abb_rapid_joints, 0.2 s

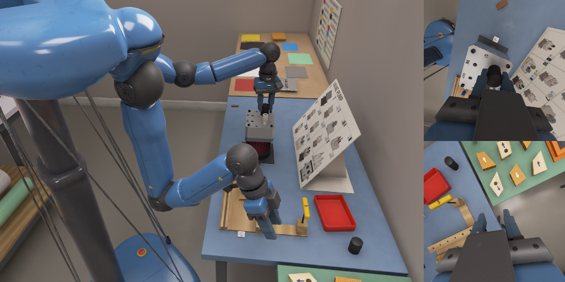R joints 62 -3 142 0 -114 0, 242 -522 994, 19 -36 -91, -88 -47 0, 40. L joints -31 60 46 0 -106 89, 637 -117 1033, 0 0 -100, 85 -52 0, 32. Torso joints 685. Base. Camera -190 -836 1650, 49 64 -59, 78 -62 -3
T_ROB_R: MoveAbsJ [62.2,-3.3,141.6,0.0,-114.0,-0.2], vmax, fine, tool0;
T_ROB_R: g_MoveTo 40.4;
T_ROB_L: MoveAbsJ [-30.8,60.5,45.9,0.1,-106.4,89.2], vmax, fine, tool0;
T_ROB_L: g_MoveTo 31.9;
Set_torso [685.0];
Set_base [0.0,0.0,0.0];

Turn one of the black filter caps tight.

T_ROB_L: MoveAbsJ [-30.7,60.3,46.4,0.3,-106.4,71.0], vmax, fine, tool0;
T_ROB_L: g_MoveTo 0.6;
Set_base [0.2,0.1,0.0];
